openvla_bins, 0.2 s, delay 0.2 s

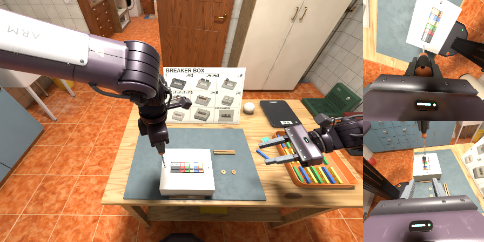R 265 101 473, -86 33 39, 2 -74 67, 46. L -68 73 480, 1 67 74, 27 71 -65, 33. Base. Camera 651, 0 -67 -74

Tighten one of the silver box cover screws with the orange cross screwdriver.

128 128 128 128 128 128 107 128 128 127 128 69 63 1 128 128 128
